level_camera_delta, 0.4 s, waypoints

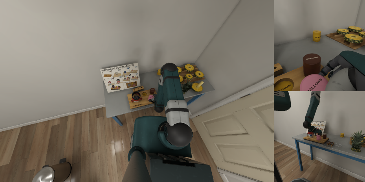R 162 917 427, -46 79 40, 66 0 75, 33, tips 15 15 124, 15 80 126, 6 45 63. Base. Camera 1871, 0 87 49, 100 0 0

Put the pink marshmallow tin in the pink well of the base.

R500512500500500500485t501518497i501481497m500500500
